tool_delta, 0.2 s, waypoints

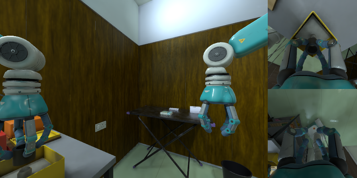R 246 118 307, -4 100 -2, 15 -1 -99, 36, tips 0 -25 123, 25 0 123, 0 25 123, -25 0 123. L -255 139 240, 0 100 1, -86 0 51, 32, tips 0 22 122, 22 0 122, 0 -23 122, -23 0 122. Base. Head 0 0. Camera 242, 0 0 100, 100 0 0

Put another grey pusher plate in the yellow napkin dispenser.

R500500500500500500499t500500500i500500500m500500500r500500500 L499500506500500500485t500485493i479502490m499523488r521502490 B500500500
